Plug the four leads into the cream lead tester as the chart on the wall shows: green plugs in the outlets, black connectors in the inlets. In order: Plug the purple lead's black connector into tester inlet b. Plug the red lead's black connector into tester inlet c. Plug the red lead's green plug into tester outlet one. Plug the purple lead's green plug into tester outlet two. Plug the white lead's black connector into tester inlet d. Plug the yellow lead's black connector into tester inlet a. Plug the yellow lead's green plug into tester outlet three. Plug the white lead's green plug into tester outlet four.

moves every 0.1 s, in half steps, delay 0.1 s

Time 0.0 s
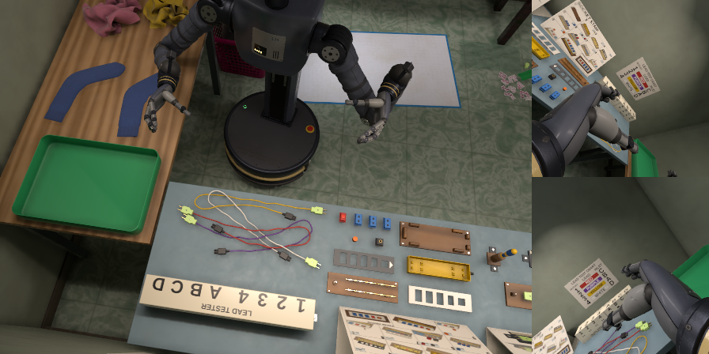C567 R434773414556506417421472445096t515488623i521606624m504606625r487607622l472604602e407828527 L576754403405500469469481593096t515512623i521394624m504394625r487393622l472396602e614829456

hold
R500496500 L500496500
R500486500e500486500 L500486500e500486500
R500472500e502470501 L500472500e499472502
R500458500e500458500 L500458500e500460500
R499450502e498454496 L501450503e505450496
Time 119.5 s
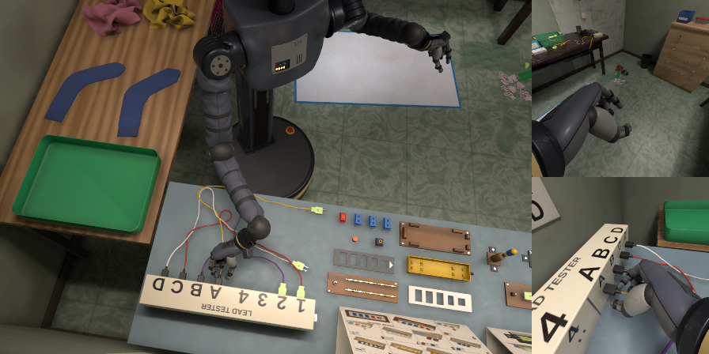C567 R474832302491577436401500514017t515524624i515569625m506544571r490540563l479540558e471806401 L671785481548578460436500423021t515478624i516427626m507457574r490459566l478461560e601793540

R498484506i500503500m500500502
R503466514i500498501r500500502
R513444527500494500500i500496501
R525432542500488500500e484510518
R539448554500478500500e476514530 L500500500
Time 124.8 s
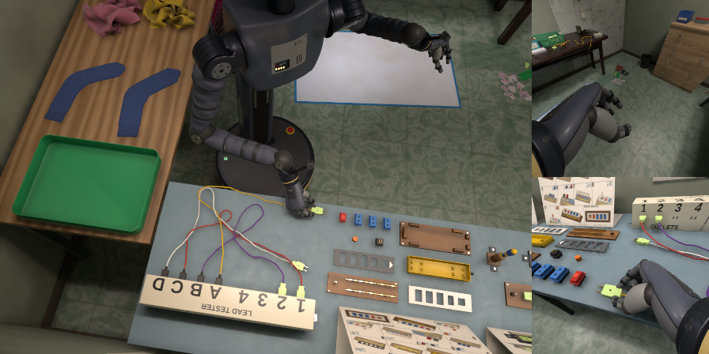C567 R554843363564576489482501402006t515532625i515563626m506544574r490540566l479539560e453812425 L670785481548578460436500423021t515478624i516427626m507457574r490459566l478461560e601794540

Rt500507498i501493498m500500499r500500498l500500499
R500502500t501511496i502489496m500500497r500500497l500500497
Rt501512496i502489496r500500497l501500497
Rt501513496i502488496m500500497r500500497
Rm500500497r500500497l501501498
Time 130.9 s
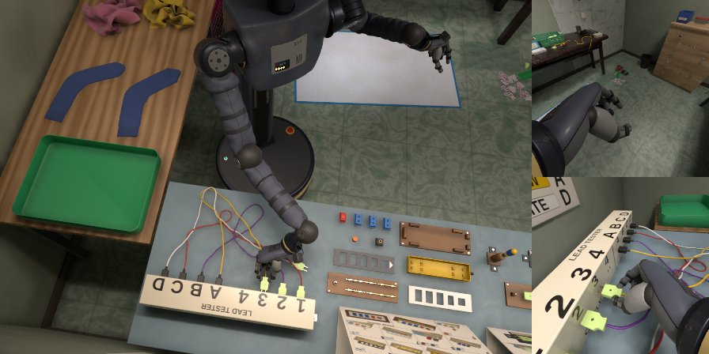C567 R511832299491577437401501516004t515534624i516561625m507545563r490543556l478542551e495794391 L670785481548578460436500423021t515478624i516427626m507457574r490459566l478461560e602794540

R501500479t503521492
R502500475
R502502475
R502502471
R503502473
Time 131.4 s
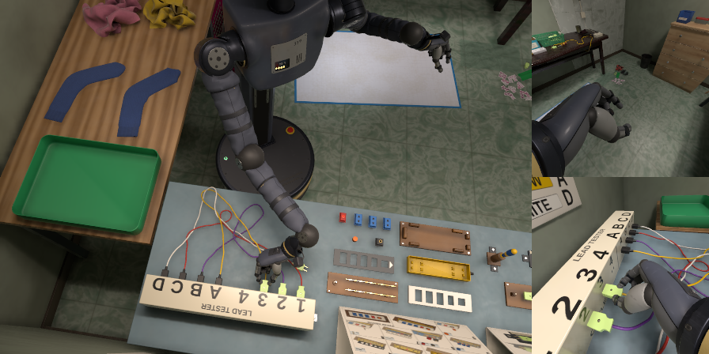C567 R511832296490577437401501516003t515535624i515562625m507545563r490543556l478542551e497791388 L670785481548578460436500423021t515478624i516427626m507457574r490459566l478461560e602794540

R504502472t503520492
R502504471498496499500
R502504471 L500500493
hold
hold
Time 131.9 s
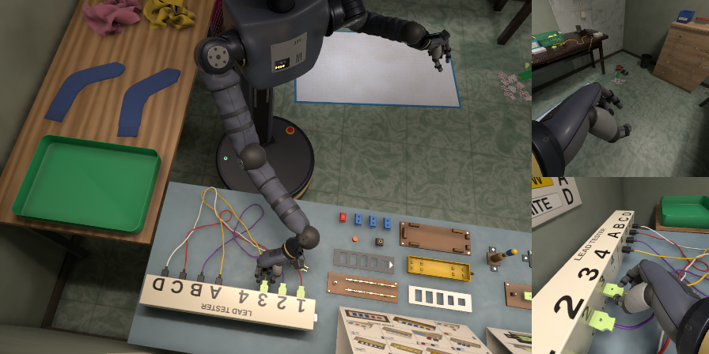C567 R511832296490578438401501517002t513537623i515564625m507545563r490543556l478542551e498789387 L670785482548578460436500423021t515478624i516427626m507457574r490459566l478461560e601794540

R501502479t503514495i503480494
R499502487t501505499i501493499
R495502492t500499500i500501500 L502500489
R496498495t500498500i500502500
R497486501t500497500i500503500
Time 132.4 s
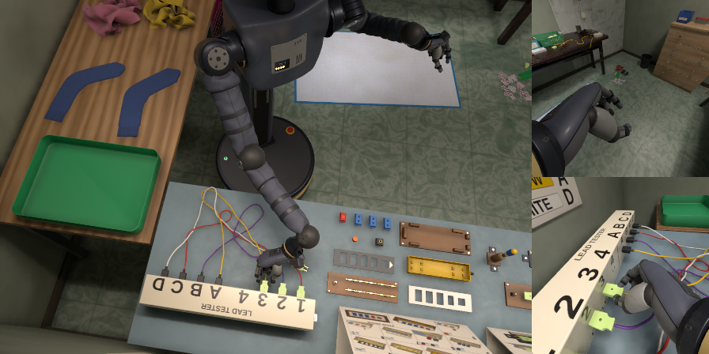C567 R511832296491577437401501516004t513536624i515565626m507545563r490543556l478542551e497791388 L670785481548578460436500423021t515478624i516427626m507457574r490459566l478461560e601794540

R499466509t500496500i500503500e483510504 L498498499
R507442523500492500500t501488500i500508499m500499505r500498504l501498502
R511432535500482500500t501489501i500505500m500499506r500499504l500499503
R513448535500472500500m500500506r500498507l501498506
R515474529500466500500t501496501i500499500m499500506
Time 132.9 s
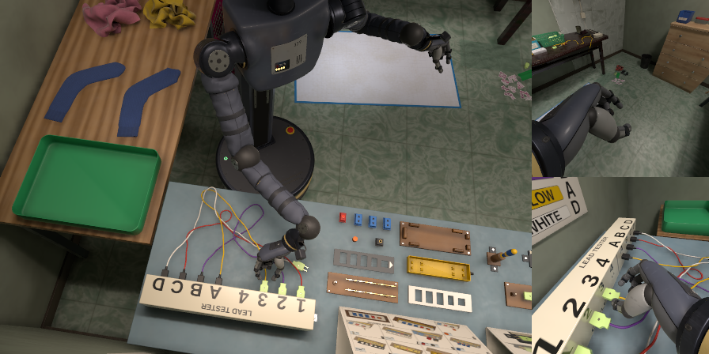C567 R512821300495577437400502509018t514525624i515573625m507544567r490541559l478540553e492795391 L670785481548578460436500423021t515478624i516427626m507457574r490459566l478461560e602794540

R518494523499464502500t501498500m499500505r500500504l500500503
R518502521499464502500m500499504r500500502l500500502
R519504519500464500500m500500502r500500502l500500502e454520520
R516502520500464500500e446514511
R516502520500464500500r500500502e446512511
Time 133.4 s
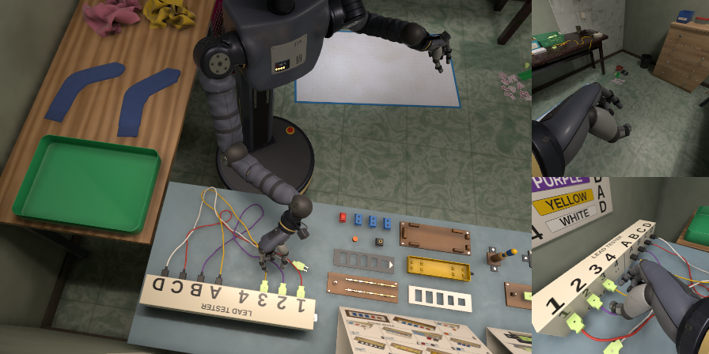C567 R518818307516577438403501477021t515521624i515573625m506543574r490541564l478539559e482803398 L670785481548578460436500423021t515478624i516427626m507457574r490459566l478461560e602794540

R516504520500464500500e451512514
R519504519498464499500
R519504519498464499500
R517504518500464500500
R517504518500462500500
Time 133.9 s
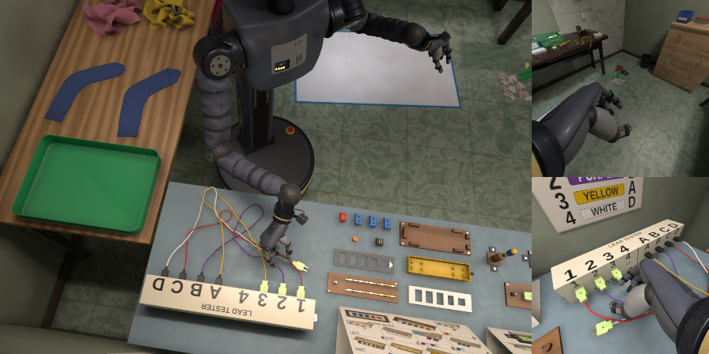C567 R523819312535577446416501446022t515521624i515573625m506543574r490541566l478539559e469806402 L670785481548578460436500423021t515478624i516427626m507457574r490459566l478461560e602794540

R517508518500462500500
R519510519500464500500
R519514519500464500500e455492500
R520516517498464499500e453490499
R516516515498466499500
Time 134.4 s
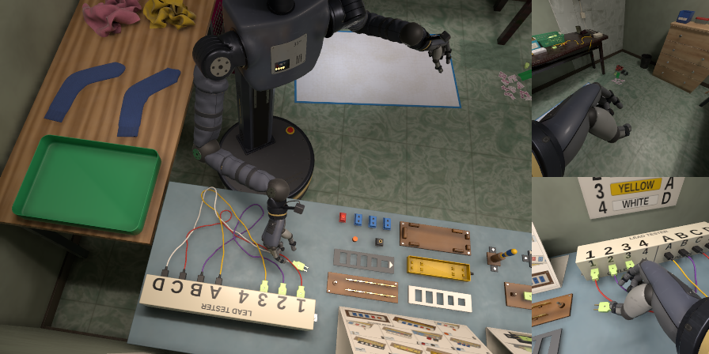C567 R529821318551577461439500421022t515521624i515573625m506543574r490541566l478539559e458806404 L670785481548578460436500423021t515478624i516427626m507457574r490459566l478461560e602794540

R515516514500470500500
R510512511500478500500
R506510506500486500500
R503504502
R502500501500498500500
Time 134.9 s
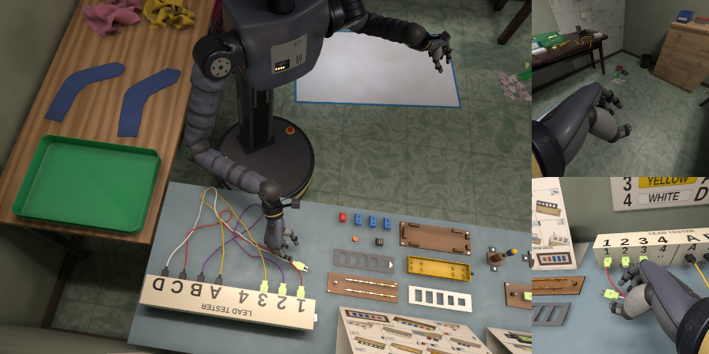C567 R533825321559577474459500409022t515521624i515573625m506543574r490541566l478539559e450804403 L670785481548578460436500423021t515478624i516427626m507457574r490459566l478461560e601793540

hold
hold
hold
R505510496t500502500i500497500
R512520496t501509498i501490498m500500499r500500498l501500499
R518532495t500502500i500497500m500500501r500500499l501500500
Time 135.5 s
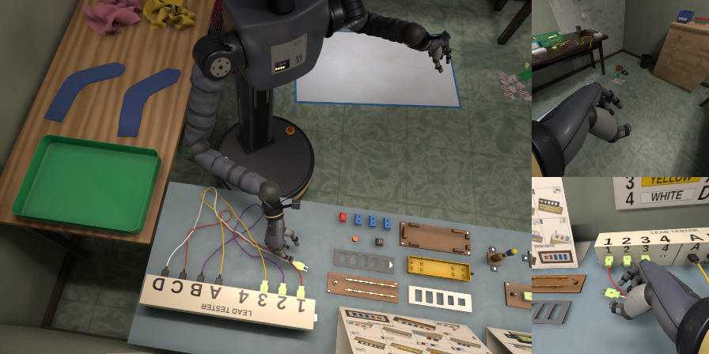C567 R534827321559577474460500408020t515522624i515571625m506543574r490541566l478539559e450804403 L670785481548578460436500423021t515478624i516427626m507457574r490459566l478461560e601793540

R520540494t501509498i501490498m500500499r500500498l500500499
R516544494t500498501i500502501m500500501r500500501l500500501
R509544496t500505500i500494499m500500499r500499500l500500499e512506503
R503534499t499496501i499505501m500500501r500500501l500500501e505502503
R500522500
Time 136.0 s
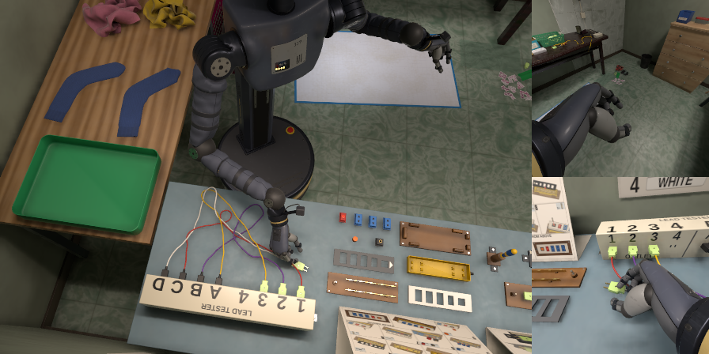C567 R538837320559577474460500408010t515529624i516564625m506543573r490540565l479539559e455806405 L670785481548578460436500423021t515478624i516427626m507457574r490459566l478461560e602794540

R497510493
R492504486
R491500480
R491500480
R490500479
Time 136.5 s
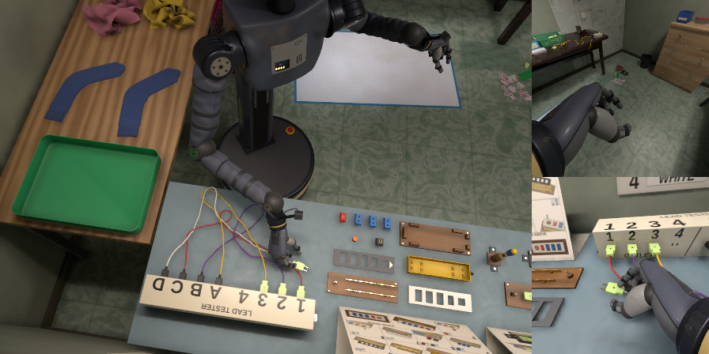C567 R536839317559577474460500408016t515525624i515568625m506543574r490540566l478539560e456805404 L670785481548578460436500423021t515478624i516427626m507457574r490459566l478461560e601793540

R491500480
R496508488i500501500
R498516496
R499516502
R501514503
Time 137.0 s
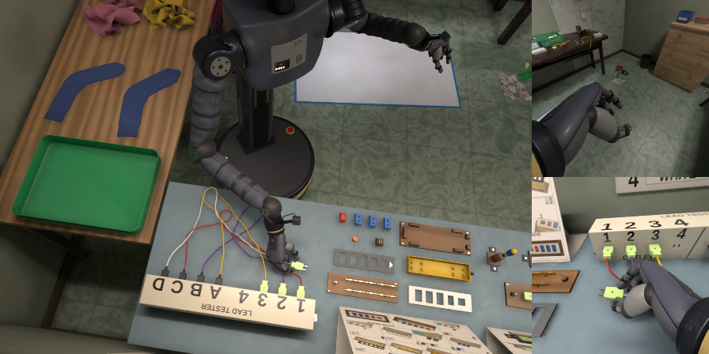C567 R535841313559577474460500408016t515525624i515568625m506543574r490540566l478539560e456804402 L670785481548578460436500423021t515478624i516427626m507457574r490459566l478461560e601793540

hold
R500504500i499501500
hold
hold
Ri500501500
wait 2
R498500499500494500500
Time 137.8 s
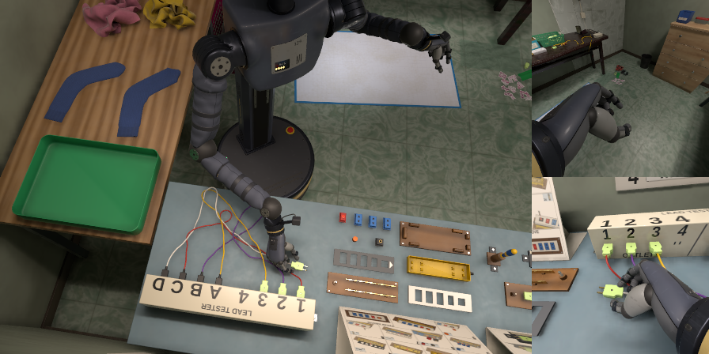C567 R535843314559577474460500408016t515525624i515569625m506543574r490540566l478539560e456805403 L670785481548578460436500423021t515478624i516427626m507457574r490459566l478461560e601793540

R496500495500486500500
R494500494500480500500
R494500494500482500500
R495500497500488500500i499500500
hold
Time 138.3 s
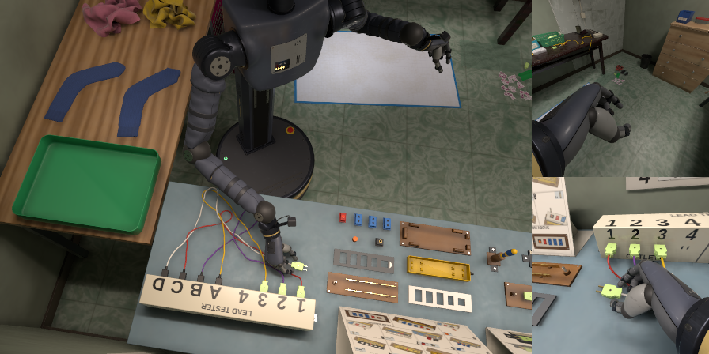C567 R534843313562577482472500404016t515525624i515569625m506543574r490540566l478539560e452802400 L670785481548578460436500423021t515478624i516427626m507457574r490459566l478461560e601793540

hold
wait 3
R503500499i500499500
hold
hold
hold
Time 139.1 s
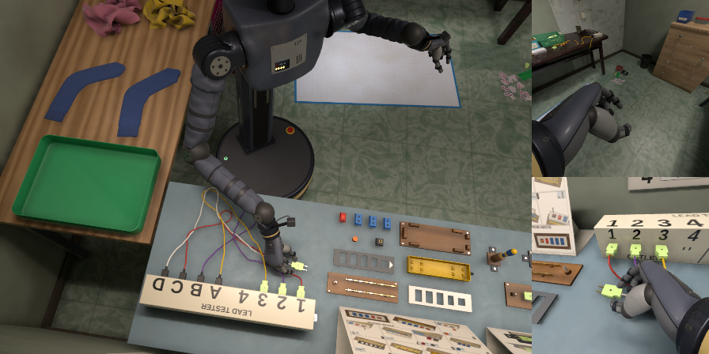C567 R534843313562577482473500404016t515525624i515568625m506543574r490540566l478539560e451801399 L670785481548578460436500423021t515478624i516427626m507457574r490459566l478461560e601793540

Rt500504500i500495500
hold
Rt500504500i500495500
Rt500504500i501495500
Ri501495500
Rt500503500i501495500
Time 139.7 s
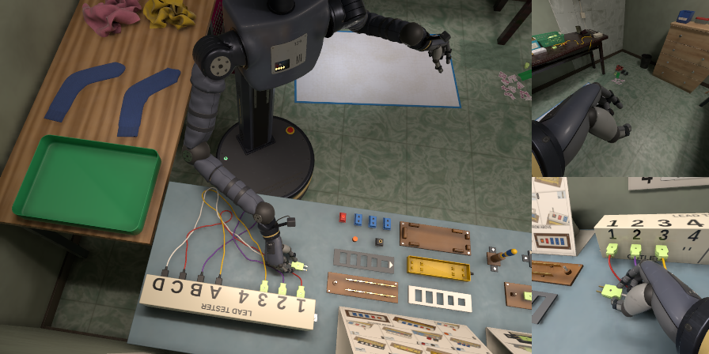C567 R534843313562577482473500404008t515529624i515562625m506543574r490540566l478539560e451801399 L670785481548578460436500423021t515478624i516427626m507457574r490459566l478461560e601793540

Rt500501499i500497499
Rt501507499i501493498m500500498r500500498l501500499
Rt501510498i501490497m500500497r500500497l501500497
Rm500500497
Rm500500497r500500497l501500497
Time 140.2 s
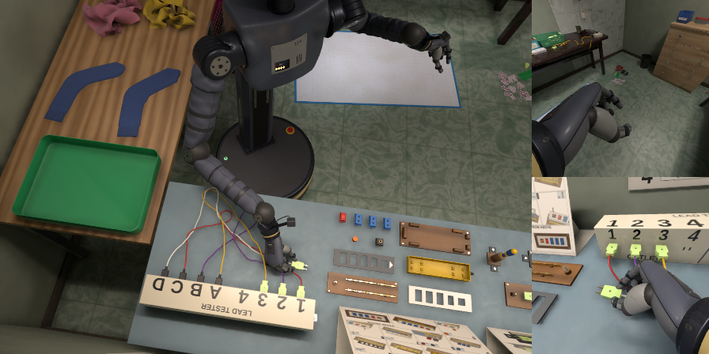C567 R534843313562577482473500404006t515531624i516559625m506543573r490540564l479539558e451801399 L670785481548578460436500423021t515478624i516427626m507457574r490459566l478461560e601793540

Rt500508498i501492498m500500497r500500497
Rt500506498i501494498m500500497l500500498
Rm500500497r500501497l500500498
Ri501493498m500500497l500501498
R500498500501502498500
R500490500499504494500
R501476503498508489500
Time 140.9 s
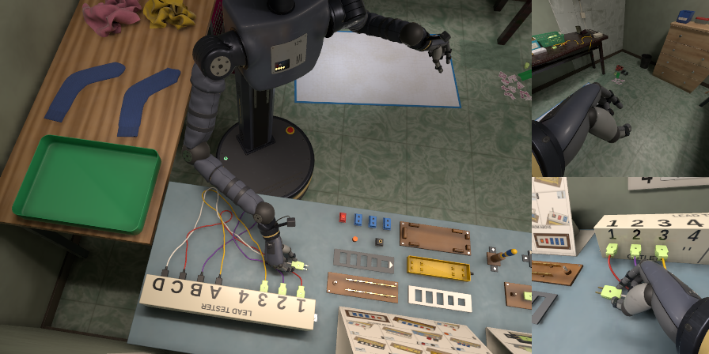C567 R534843313562576482473500404006t515530624i516559626m506544566r490541559l479540553e451801399 L670785481548578460436500423021t515478624i516427626m507457574r490459566l478461560e601793540

R500462504495514482500e498514522
R497452508491522480500e502520534
R492450509490526479500
R485452512490530482500t501508499r500501500
R478458512491532485500t501509498i502492497
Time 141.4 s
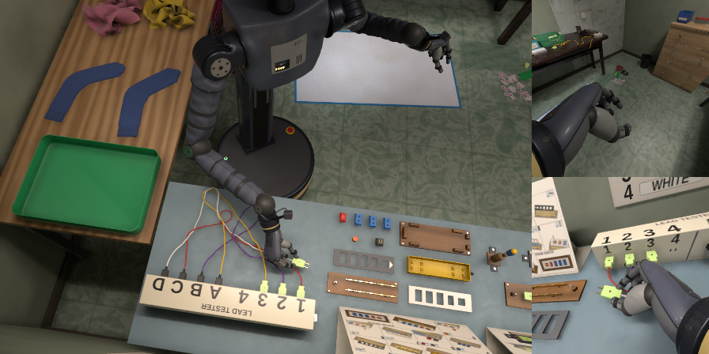C567 R534832314569565468458499409006t515530624i516559626m507544566r490541559l479540553e452806407 L670785481548578460436500423021t515478624i516427626m507457574r490459566l478461560e602793540

R474462512492534486500t501511498i502491497m500501498r500501499l500501499
R472468511493534488500t501512497i502489497r499501498
R470476509495536492500t501513496i501488496m500501498l500501498
R470486507499536497500t501513496i501486495m500500498r500501498e532512525
R466494505501536498500e518504505
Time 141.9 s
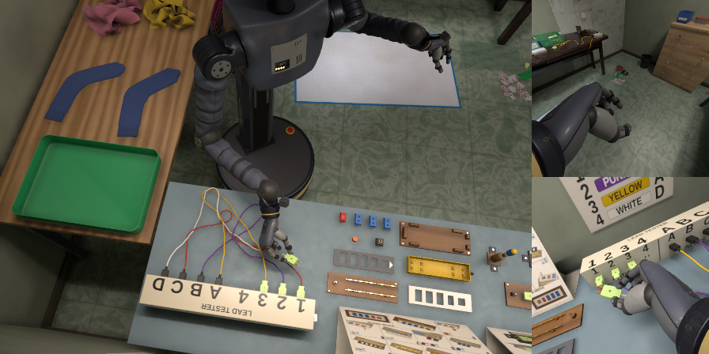C567 R527822316562555443432500426005t515531625i516559626m507545564r490542557l478541552e460812420 L670785481548578460436500423021t515478624i516427626m507457574r490459566l478461560e602793540

R466496502502536501500t501511497i502489496m500500499e513500491
R467498500503538502500t501508498i501493498e514498485
R467500500503538502500t501506498i501494498m500500501r500500501l500500501e515496481
R467500500503536502500m500499502r500499502e514494478
R467500500503536502500m500499503l501499502e517494480
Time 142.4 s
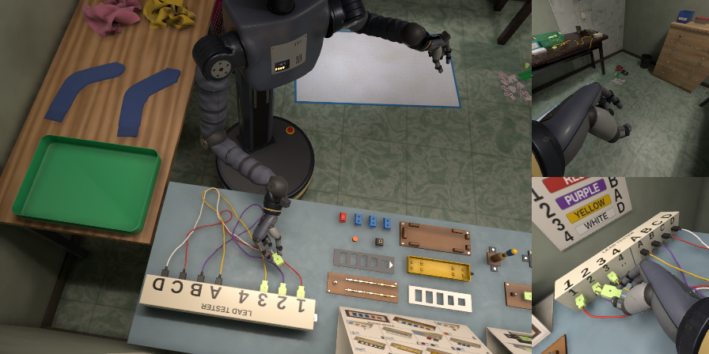C567 R516821316539556427411501453006t515531624i516559626m507545563r490543556l478542551e464812418 L670785481548578460436500423021t515478624i516427626m507457574r490459566l478461560e602794540

R467498500503536502500e525494480
R467500500503536502500e522492476
R467502500506536502500e522492473
R466504497506536502500e528492478
R468510494509536501500 L500500500
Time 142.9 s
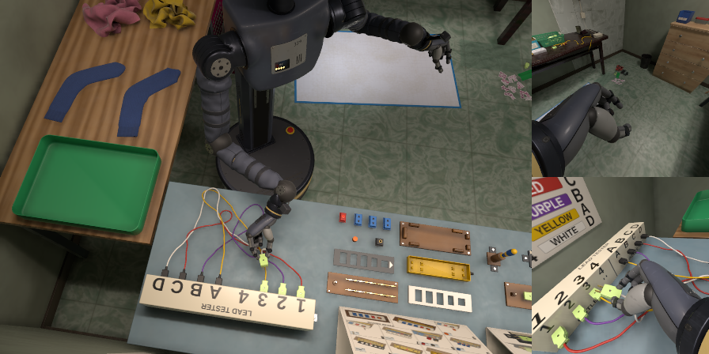C567 R506822316512559420401501485006t516531624i516559626m507544566r490542558l479541553e469811412 L670785481548578460436500423021t515478624i516427626m507457574r490459566l478461560e601794540

R470518491514532500500
R474530488521528497500t499507499r500500501
R479540482525522497500
R485536471523514498500
R490528463517506496500
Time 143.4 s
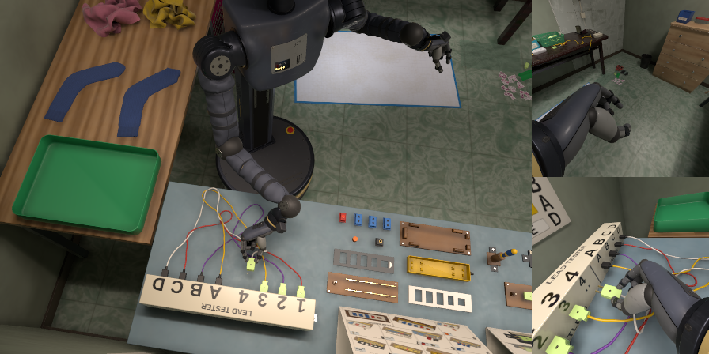C567 R498828314492570430401501513006t515531625i516559626m507544566r490542559l479541553e479807406 L670785481548578460436500423021t515478624i516427626m507457574r490459566l478461560e601794540

R493516462509502496500t499508498i501492498r499500499
R495506471
R496500483t500507498i501493498
R499498494500498500500
hold
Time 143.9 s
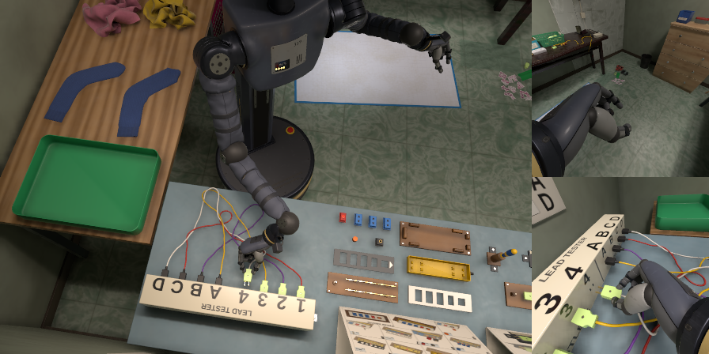C567 R496833306491576436401502516006t515531625i516559626m507544566r490542559l479541553e483803399 L670785481548578460436500423021t515478624i516427626m507457574r490459566l478461560e601794540

R500500500
hold
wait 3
R498498496505502503500
R495496490510502504500
R497496486
